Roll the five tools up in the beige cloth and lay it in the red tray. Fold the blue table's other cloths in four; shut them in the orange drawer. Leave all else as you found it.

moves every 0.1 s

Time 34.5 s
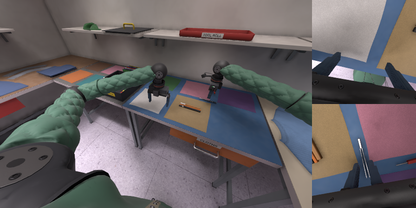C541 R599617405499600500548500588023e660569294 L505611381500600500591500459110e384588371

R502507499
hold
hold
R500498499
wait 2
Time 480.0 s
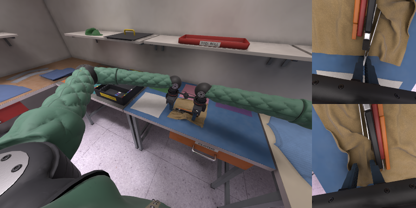C541 R565633369500600500543500590029e663564291 L528634393500600500452500412006e404562384

R503486500500500500497 L490498502
R502485501 L491498501
R502485502 L491497501
R499489504 L492495501
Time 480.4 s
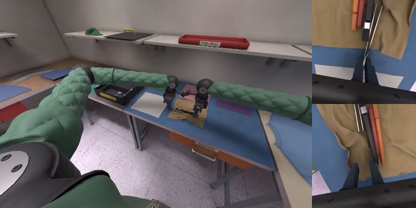C541 R565627370500600500543500590026e663562291 L524634394500600500452500412006e400562383

R496492507 L494493500500499500500
R493496509e490499512 L496491500
R491498510 L496490501500499500500
R490499510 L497489501500498500500
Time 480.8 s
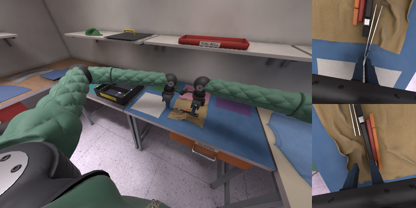C541 R562626374500600500543500590026e660561295 L522631395500600500453500412006e398561382

R491500510500500500497 L497489500
R491499510 L497488500500499500500
R491499510 L497489501500498500500
R492499510 L497490500
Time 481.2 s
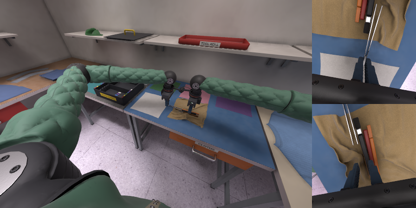C541 R558627379500600500543500590023e656561299 L521627396500600499456500410006e396560381

R492499508 L497491500
R495498506 L498492500501499500500
R497498504 L499494500
hold
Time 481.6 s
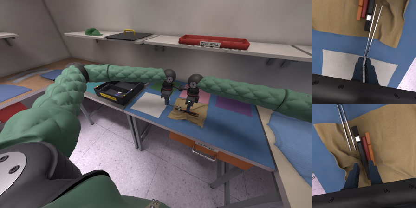C541 R556627382500600500543500590023e654561302 L520625396500600500456500410006e395559381

R499499499
hold
hold
R499500500
R497502502500499500500
